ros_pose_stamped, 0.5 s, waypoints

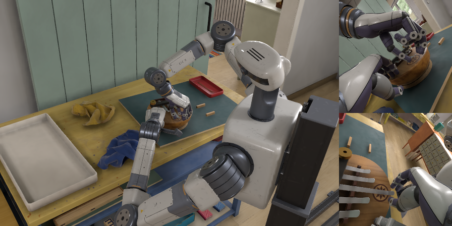R 417 -181 903, 0 0 -100, -84 -54 0, 21, tips 15 29 124, 24 65 125, 6 65 125, -10 40 66, -22 39 60. L 476 -129 878, 24 -54 -81, -32 74 -59, 30, tips 15 -24 124, 21 -69 125, 4 -69 125, -12 -70 122, -27 -72 109. Base. Camera -140 915 1748, 40 -73 -56, -86 -51 4
right_pose: {position: {x: 0.4174, y: -0.1811, z: 0.9035}, orientation: {x: 0.877, y: -0.480, z: 0.000, w: 0.002}}
right_gripper: {position: 0.0210}
right_thumb: {thumb_x: 0.0149, thumb_y: 0.0289, thumb_z: 0.1243}
right_index: {index_x: 0.0239, index_y: 0.0649, index_z: 0.1253}
right_middle: {middle_x: 0.0060, middle_y: 0.0650, middle_z: 0.1251}
right_ring: {ring_x: -0.0096, ring_y: 0.0405, ring_z: 0.0660}
right_little: {little_x: -0.0217, little_y: 0.0392, little_z: 0.0596}
left_pose: {position: {x: 0.4763, y: -0.1291, z: 0.8776}, orientation: {x: -0.192, y: 0.931, z: -0.303, w: 0.067}}
left_gripper: {position: 0.0301}
left_thumb: {thumb_x: 0.0150, thumb_y: -0.0241, thumb_z: 0.1243}
left_index: {index_x: 0.0210, index_y: -0.0690, index_z: 0.1249}
left_middle: {middle_x: 0.0043, middle_y: -0.0694, middle_z: 0.1253}
left_ring: {ring_x: -0.0124, ring_y: -0.0699, ring_z: 0.1216}
left_little: {little_x: -0.0274, little_y: -0.0719, little_z: 0.1093}
base: {forward: 0.0000, left: 0.0000, turn_left: 0.000}

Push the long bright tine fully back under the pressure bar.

right_pose: {position: {x: 0.4219, y: -0.1814, z: 0.9031}, orientation: {x: 0.878, y: -0.479, z: 0.000, w: 0.002}}
right_gripper: {position: 0.0043}
right_thumb: {thumb_x: 0.0150, thumb_y: 0.0374, thumb_z: 0.1243}
right_index: {index_x: 0.0239, index_y: 0.0553, index_z: 0.1254}
right_middle: {middle_x: 0.0060, middle_y: 0.0554, middle_z: 0.1251}
right_ring: {ring_x: -0.0096, ring_y: 0.0406, ring_z: 0.0660}
right_little: {little_x: -0.0216, little_y: 0.0391, little_z: 0.0597}
left_pose: {position: {x: 0.4770, y: -0.1289, z: 0.8698}, orientation: {x: -0.194, y: 0.934, z: -0.295, w: 0.061}}
left_gripper: {position: 0.0260}
left_thumb: {thumb_x: 0.0151, thumb_y: -0.0245, thumb_z: 0.1235}
left_index: {index_x: 0.0210, index_y: -0.0690, index_z: 0.1254}
left_middle: {middle_x: 0.0042, middle_y: -0.0615, middle_z: 0.1233}
left_ring: {ring_x: -0.0125, ring_y: -0.0703, ring_z: 0.1217}
left_little: {little_x: -0.0273, little_y: -0.0718, little_z: 0.1093}
base: {forward: -0.0003, left: -0.0005, turn_left: 0.000}
